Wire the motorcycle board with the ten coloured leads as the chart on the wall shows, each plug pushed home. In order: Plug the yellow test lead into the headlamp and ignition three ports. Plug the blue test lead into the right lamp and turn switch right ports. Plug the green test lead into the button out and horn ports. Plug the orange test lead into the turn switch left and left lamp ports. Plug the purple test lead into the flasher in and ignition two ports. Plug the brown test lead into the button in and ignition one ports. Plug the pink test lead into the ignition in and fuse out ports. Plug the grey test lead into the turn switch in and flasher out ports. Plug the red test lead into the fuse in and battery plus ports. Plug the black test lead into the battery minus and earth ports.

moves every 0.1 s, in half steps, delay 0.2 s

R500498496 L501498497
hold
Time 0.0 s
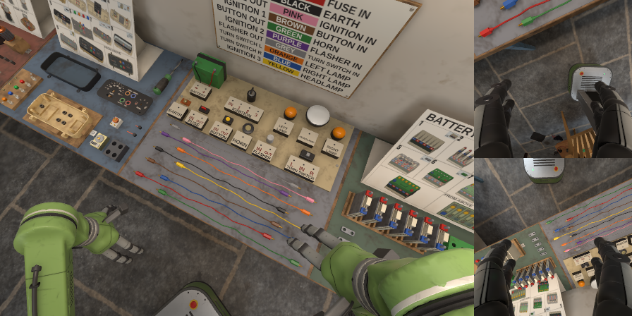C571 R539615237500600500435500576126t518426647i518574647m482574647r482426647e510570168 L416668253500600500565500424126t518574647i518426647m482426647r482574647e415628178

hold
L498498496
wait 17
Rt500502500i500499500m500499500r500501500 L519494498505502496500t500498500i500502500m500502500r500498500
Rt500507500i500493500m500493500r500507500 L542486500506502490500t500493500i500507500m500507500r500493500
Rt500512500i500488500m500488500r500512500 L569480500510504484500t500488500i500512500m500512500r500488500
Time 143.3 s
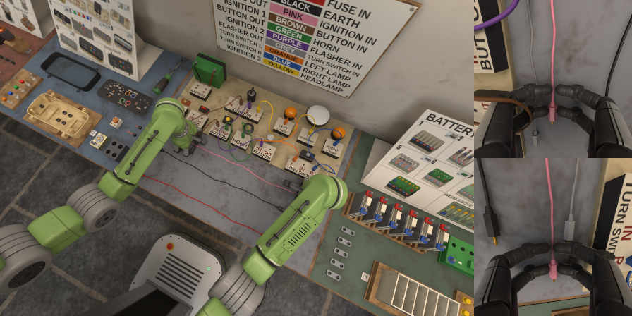C571 R554700284506599513540486591001t519490630i518507631m482513631r482487631e497647221 L454700334505599510455511411000t519509631i518493631m482487631r482514631e404652268

Rt500504500i500495500 Lt500496500i500506499
Rt500505499i500494499 Lt500495499i500504499
Rt500504497i500494496m500495498r500506498 Lt500496496i500508495m500506497r500494497
Rt500504496i500492495m500494498r500507497 Lt500496496m500507497r500493497
Li500509494
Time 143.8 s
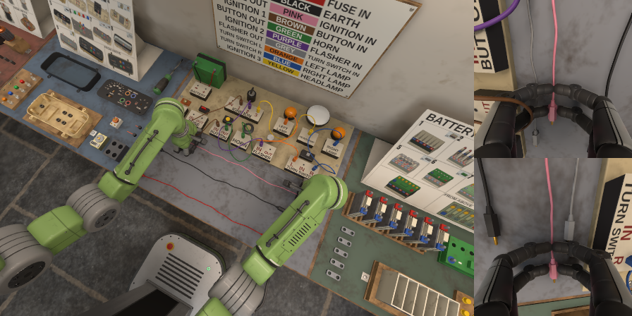C571 R554700284506599513540486591000t519492632i518506632m482512630r482488630e497647221 L454700334505599510455511411000t519507632i518494632m482488630r482513630e404652268

Lt500495497
Rt500505497
hold
R497496499 L497498499
R496482500 L500482500499498498500
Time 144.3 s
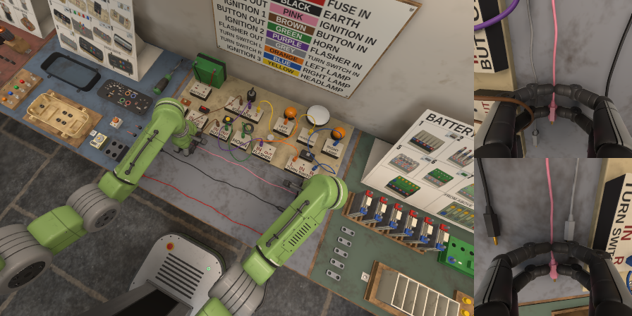C571 R554700284506599513540486591000t519492632i518505632m482512630r482488630e497647221 L454700334505599510455511411000t519508632i518494632m482488630r482512630e404652268

R491464504504502503500 L502464504500498496500
R478454515512508507500t500506496i500492495m500494497r500506497 L508450512500494487500r500494497
R466454525519514511500i500491494m500493496 L513446518499490479500t500494496i500509494m500506497e497490517
R454462533523516516500t500507496i500490494m500492496r500507497 L520450524500486471500t500493496i500510494m500507497r500493497e494492520
R449468538525518519500t500507495i500489493m500491495r500508496 L523456529500484467500t500493495i500511493m500508496r500492496e492494520
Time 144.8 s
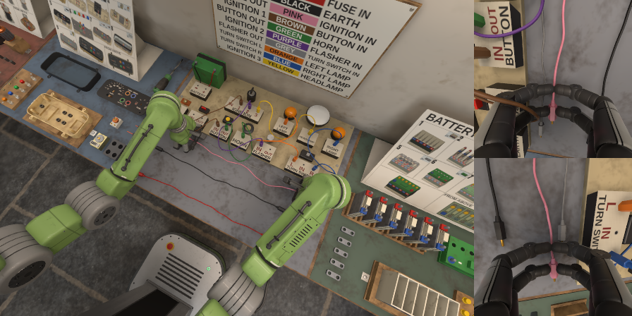C571 R550692288502598520545481587000t519492632i518505632m482512631r482489630e496645220 L456691336513599510460514409000t519508632i518494632m482489630r482511630e404650270

R447472538527520518500t500508495r500509496 L526460532499484465500t500492495i500512492m500509495r500491495e490494516
R447474538527520518500i500488492m500490494r500510495 L525464530499484465500i500513492e489498514
R447474538527520520500t500509494i500487491m500489494r500511494 L525468528500484467500t500491494i500514491m500510494r500490494e487502511
R447472538527520520500i500486491m500488493 L524472531501484466500m500511494r500489494e488504508
R447472537529520519500t500510493i500485490r500512493e488506493 L525476530501486464500t500490493i500515490m500512493r500488493e488508508
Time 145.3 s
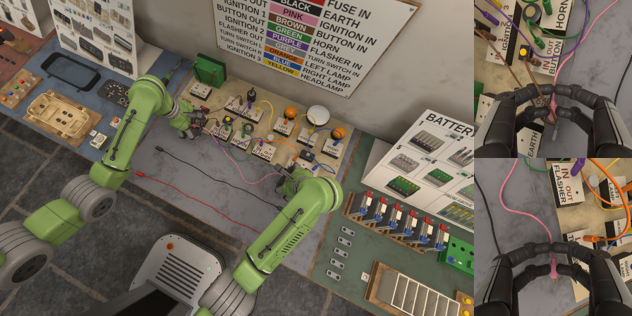C571 R535684300491589544565471570000t519492632i518505632m482512630r482489630e491646216 L464680345542590513481523405000t519508632i518494632m482489630r482511630e401649273

R447472538528520517500m500487492r500513493e473522482 L525478530501484464500i500516489e491504504
R447474538528520517500t500511493i500484489m500486492r500514492 L525478530501484466500t500489493m500513492r500487492
R445474538528520517500t500511492i500483488m500485491 L525480528501484466500t500489492i500517488m500514491r500486491
R447472537529520519500t500512492r500515491 L526480527501484464500i500518488m500515491r500485491
R447472538527520520500i500482487m500484490r500516491 L525478528501484464500t500488491i500519486m500516490r500484490
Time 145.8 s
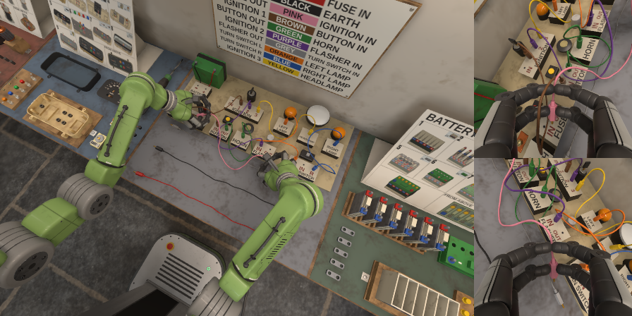C571 R523677310489576565580468551000t519492631i518505632m482512631r482489630e484651211 L471675353562576520500526403000t519507631i518494632m482489630r482511630e398650274

R447472538527520518500t500513491i500481486m500483489r500517490 L525480528501484464500
R446474539528520517500i500480485m500482488r500517489 L527482529500484467500t500487490i500520485m500517489r500483489
R445474538529520519500t500514490m500481488r500518489 L527488529500484467500m500518489r500482489
R446472539529518519500i500479484m500481487r500519488 L527490529501484464500t500486490i500521484m500518488r500482488
R447472538528518517500t500514489i500478483m500480486r500520487 L526496527501482464500i500522483m500519487r500481487
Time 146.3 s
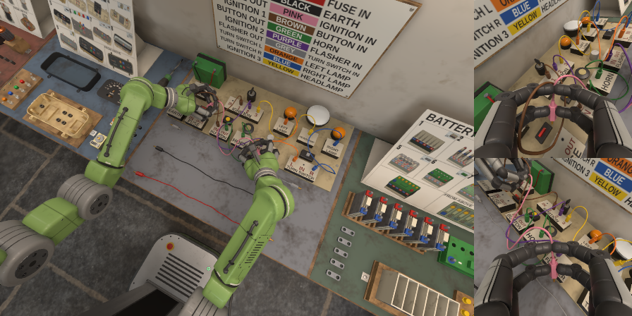C571 R509670321491556582592474528000t519493631i518505632m482512630r482489630e476656206 L479670361579554529521521405000t519507631i518494632m482489630r482511630e397652274

R446472539528520517500t500515489m500479486 L528498526501482466500t500485489m500520487r500480487
R445474538528520517500t500515488i500477482m500478485r500521486 L528500526501484466500i500523482m500520486r500479486
R446474539528520517500t500516488i500476481r500522485 L529500528501484466500t500484488i500524481m500521485r500479485
R446474539528522517500m500477484 L529500528501484464500m500522485r500478485
R447474538528522517500t500517487i500475480m500476483r500523484 L528502526500484467500t500484487i500525480m500522484r500477484
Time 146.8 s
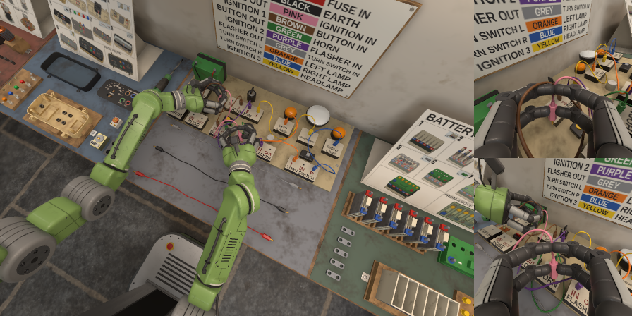C571 R496662332499533594599485506000t519493631i518505632m482512631r482489630e470659202 L487669369586528541540512409000t519507631i518495632m482489630r482511630e398655274

R450486535526518517500i500474478m500476482r500523483 L525512524499484470500t500483487i500525479m500523483r500477483
R457498530522514514500t500517486m500475482r500524483 L523522520500486473500i500526479m500524483r500476483
R473516517515508508500i500473478 L512534512501490484500t499482486i500526478r500476482
R487530506508504503500 L504536505
R497526499503502501500m500475481 L502526499501498497500
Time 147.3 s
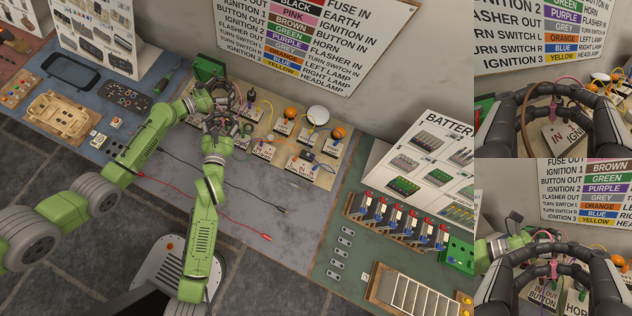C571 R484661341511515598599499489000t519493631i518505632m482512631r482489630e467660203 L493674376585507552552500415000t519507631i518495632m482489630r482511630e402655277

L504512498t500483486
L504504498
R499498498 L504500500
hold
L502498499
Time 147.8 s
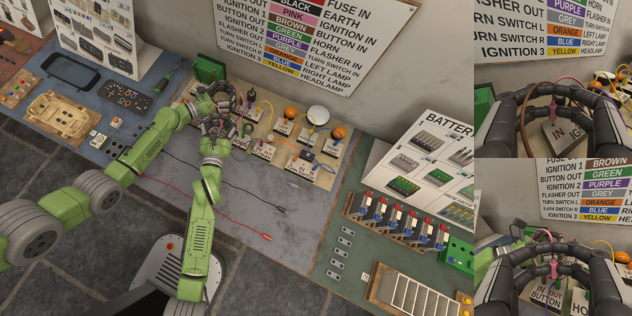C571 R484663341511514598599500489000t519493631i518505632m482512631r482489630e467660203 L493677376585507552552500415000t518507631i518495632m482489630r482511630e403654278

hold
hold
hold
hold
hold
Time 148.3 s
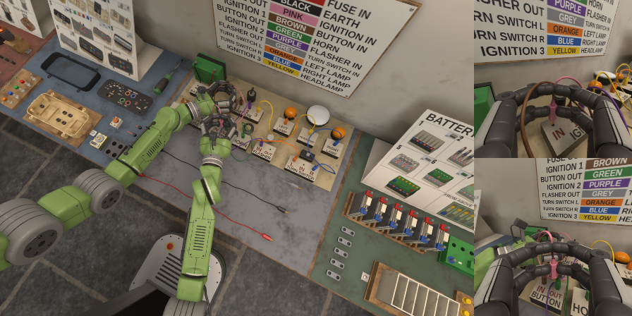C571 R484663341511514598599500489000t519493631i518505632m482512631r482489630e467660203 L493677377585507552552500415000t518507631i518495632m482489630r482511630e403654279

L503498496
L505500497
L504504498
L502504499
L501508497
L500508496
hold
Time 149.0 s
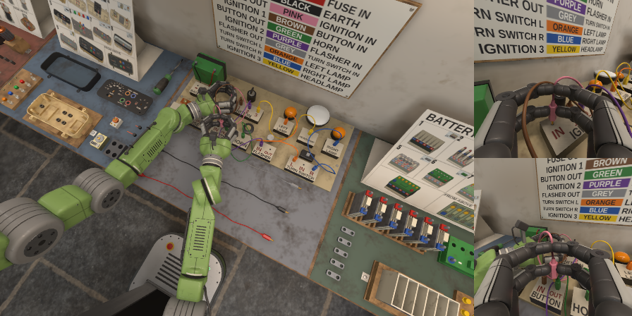C571 R484663341511514598599499489000t519493631i518505632m482512631r482489630e467660203 L494679377585507552552500415000t518507631i518495632m482489630r482511630e404654279

Lm500524482
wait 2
L497508495
L495514494
L495520494
L495526494
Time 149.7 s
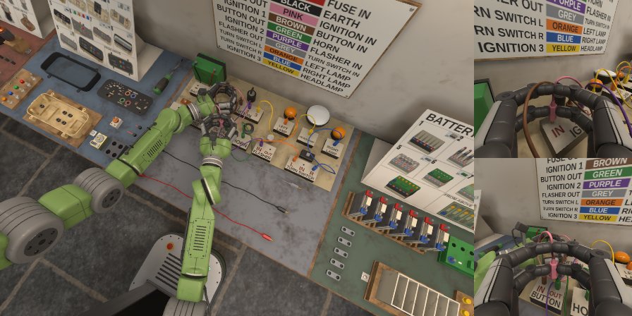C571 R484663341511514598599500489000t519493631i518505632m482512631r482489630e467660203 L494679376585506552552500415000t518507631i518495632m482489630r482511630e404654279

L495526494
L497528493e504492503
L497530493
hold
hold
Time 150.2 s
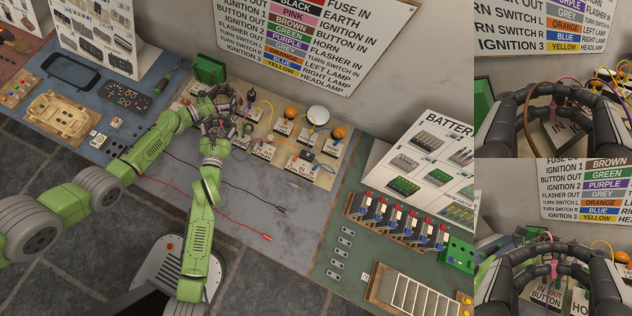C571 R484663341511514598599499489000t519493631i518505632m482512631r482489630e467660203 L493682376585505552552500415000t518507631i518495632m482489630r482511630e404652281

hold
L497510495m500524482r500476482
L499500498500500500500t500489491i500518485m500518488r500482488
L501498497t500502497i500501495m500504496r500496496
Lt500511500i500488499m500493500r500506500
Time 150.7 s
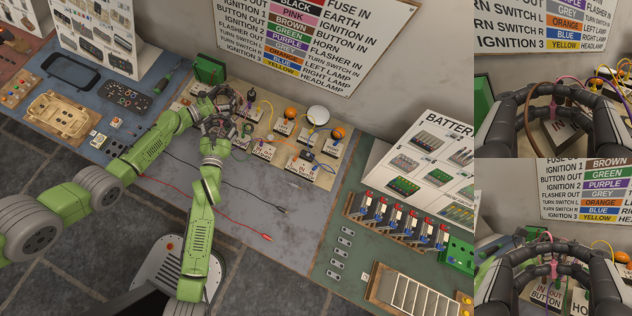C571 R484663341511514598599500489000t519493631i518505632m482512631r482489630e467660203 L493682376585506552552500414000t518507631i518495632m482489630r482511630e404652281

Lt500513500i500485499m500491500r500508500
L497498495t500513501m500490501r500509501
L485488487t500505501i500493501m500495501r500507501
R497498499 L470478479t501500500m500499500
R486498507 L455460475t500498500m500501500r500501500
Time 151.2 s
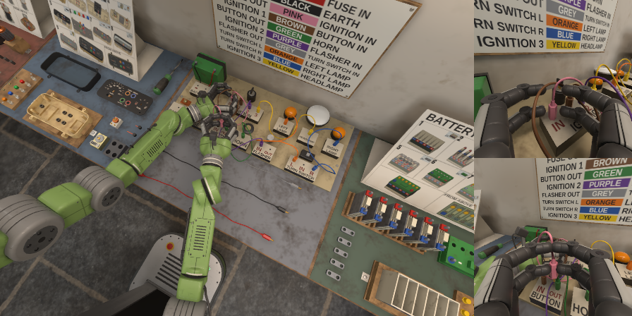C571 R484663341511514598599500489000t519493631i518505632m482512631r482489630e467660203 L493681376585506552552500414024t518521630i518481630m482480630r482520631e403654279

R474496519 L444446480r500498500
R455498535 L434448501502500499500
R441502548 L426462522
R434514556 L419482539
R437528554 L412498544
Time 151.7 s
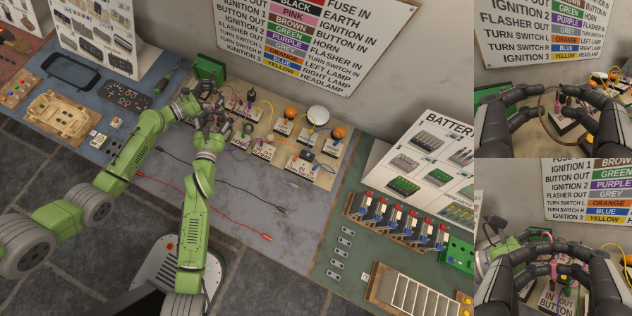C571 R474663350511514598599499489000t519493631i518505632m482512631r482489630e466659209 L476670375585506552552501415023t518519630i518480631m482481630r482519631e394660271

R446542544 L409504546
R459550531 L413502540
R476546514 L430500529
R490538503 L450500522
R500524500 L476498509
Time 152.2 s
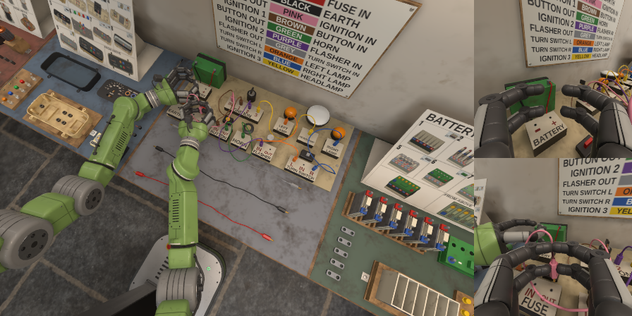C571 R463674359511514598599499489000t519493631i518505632m482512631r482489630e463661220 L456671385585505552552500414023t518519630i518480631m482481630r482519631e386658277

R504512500 L494500501
R503504501 L501500497
hold
R501500497
R501500497
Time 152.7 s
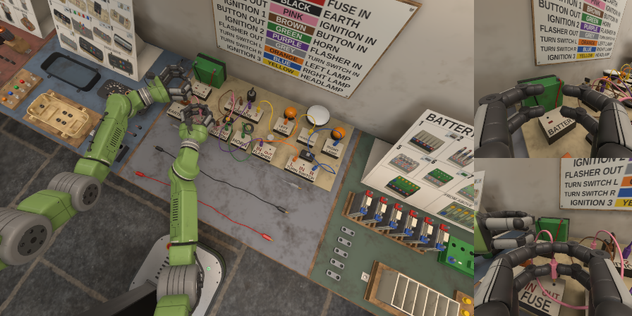C571 R463678360511514598599500489000t519493631i518505632m482512631r482489630e462662221 L452672387585505552552500415023t518519630i518480631m482481630r482519631e385657279

hold
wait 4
R503498496 L503496496
hold
hold
hold
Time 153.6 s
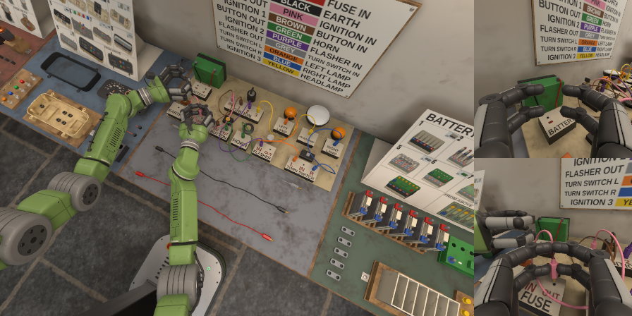C571 R464678360511514598599499489000t519493631i518505632m482512631r482489630e462662221 L453671387585505552552500415023t518519630i518480631m482481630r482519631e385657279

R500500496
R501500493
R501504493
R500506496
R500508496
R500506496
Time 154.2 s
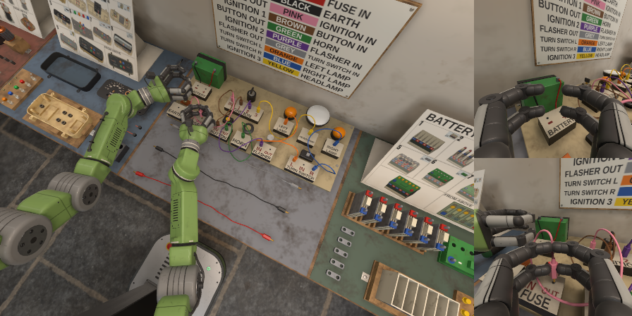C571 R464679359511514598599499489000t519493631i518505632m482512631r482489630e463663220 L453671387585505552552500415023t518519630i518480631m482481630r482519631e385657279

R502506495
hold
hold
R502510490
R502514486
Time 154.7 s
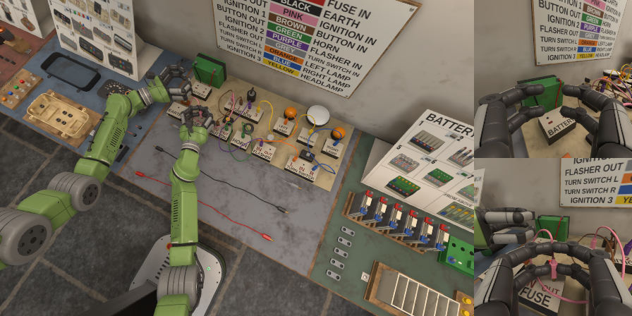C571 R463679359511513598599500489000t519493631i518505632m482511631r482489630e463663220 L453672387585505552552500415023t518519630i518480631m482481630r482519631e385657279

R502522486r500525482
R501528488t500518486
R501528488i500473477
R501530488m500475481
R502530490
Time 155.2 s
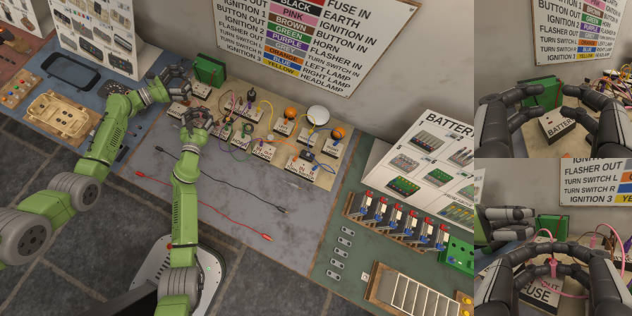C571 R463681358511512599599500489000t519493631i518505632m482511631r482489631e463664219 L453671387585505552552500415023t518519630i518480631m482481630r482519631e385657279

R502528490
hold
hold
R502510495498500501500t500515488i500476480m500477483r500523483 L500498496504504503500
R501502497500500500500t500505494i500490490m500488491r500512492 L498500492505508506500
